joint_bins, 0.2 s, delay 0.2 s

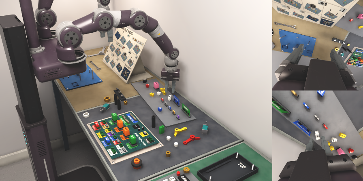R joints 9 73 9 61 1 37 124, 558 -267 67, -1 1 -100, -72 69 1, 27. L joints -7 16 15 117 0 31 7, 387 147 289, 0 0 -100, 0 -100 0, 94. Torso joints 916. Base. Camera -301 -1407 846, 43 76 -48, 86 -51 -3

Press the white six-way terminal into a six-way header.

129 128 128 129 128 128 127 73 128 128 128 128 128 128 128 255 128 128 128 128
